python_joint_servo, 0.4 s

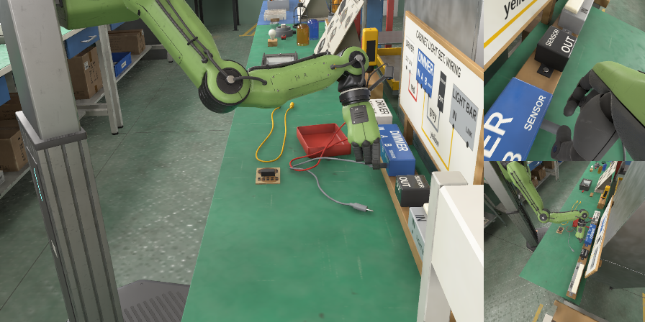R joints 16 32 77 -101 120, 458 -490 49, 25 -1 -97, -59 -80 -14, 7, tips 17 31 106, 18 62 108, 6 44 64, -10 42 57. Torso joints 792. Base. Camera -286 -1252 553, 44 80 -42, 86 -50 -6
arm.servo_j([0.286, 0.556, 1.351, -1.757, 2.095])
arm.gripper.move(0.007)
arm.move_thumb(0.017, 0.031, 0.106)
arm.move_index(0.018, 0.062, 0.108)
arm.move_middle(0.006, 0.044, 0.064)
arm.move_ring(-0.010, 0.042, 0.057)
torso.move(0.792)
base.move(0.000, 0.000, 0.000)

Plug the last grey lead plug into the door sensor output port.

arm.servo_j([0.171, 0.620, 1.417, -1.933, 2.355])
arm.gripper.move(0.010)
arm.move_thumb(0.018, 0.029, 0.106)
arm.move_index(0.017, 0.066, 0.108)
arm.move_middle(0.006, 0.044, 0.073)
arm.move_ring(-0.010, 0.040, 0.065)
